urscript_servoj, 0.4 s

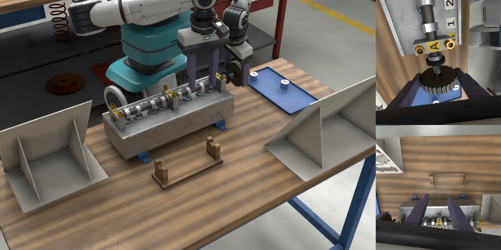R joints 115 44 -96 90 -72 101 69, 480 -239 287, 0 0 -100, -37 -93 0, 50. L joints 124 1 -128 101 128 -70 151, 362 64 128, -11 27 -96, -96 20 17, 90. Torso joints 378. Base. Camera 1213 -1029 995, -55 55 -62, 71 71 0
servoj([2.0082, 0.7636, -1.6771, 1.5729, -1.2569, 1.7653, 1.2040]) # right
rq_move(155) # right
servoj([2.1649, 0.0166, -2.2357, 1.7561, 2.2259, -1.2191, 2.6403]) # left
rq_move(75) # left
set_torso([0.378])
set_base([0.000, 0.000, 0.0000])

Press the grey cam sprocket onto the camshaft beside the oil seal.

servoj([2.0083, 0.7648, -1.6770, 1.5747, -1.2570, 1.7650, 1.2047]) # right
servoj([2.1694, 0.0159, -2.2294, 1.7520, 2.2311, -1.2282, 2.6390]) # left
rq_move(96) # left
